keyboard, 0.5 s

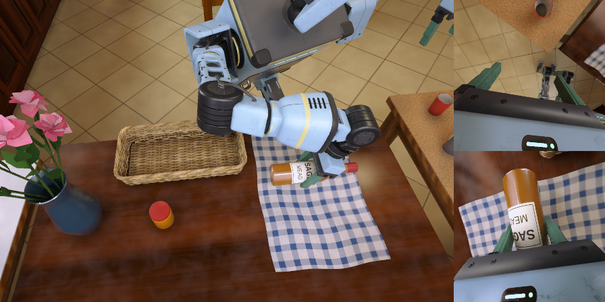R 195 673 383, -41 91 -5, -6 2 100, 59. L 623 508 756, 0 100 0, -90 0 -44, 110. Base. Camera 760, -1 83 56, 100 2 0

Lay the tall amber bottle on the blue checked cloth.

R> d7 f54 w1 i1 q1 j3 x10
